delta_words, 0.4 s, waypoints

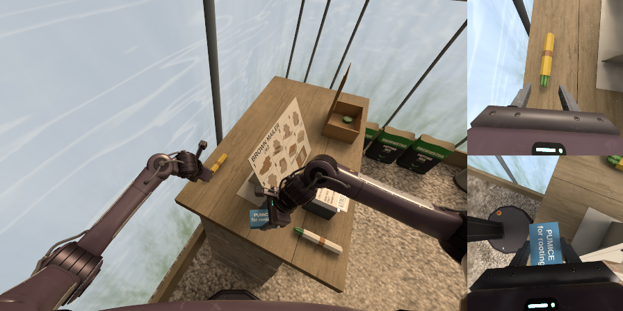R 102 636 262, -35 94 1, 3 0 100, 59. L -121 645 459, 13 87 48, 88 13 -47, 56. Base. Head 0 49. Camera 1550, 0 76 65, 100 0 0

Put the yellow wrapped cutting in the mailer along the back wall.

R near 1 ccw 2 close 2 L right 34 down 11 away 55 tipaway 2 cw 3 tipleft 3 B500500500
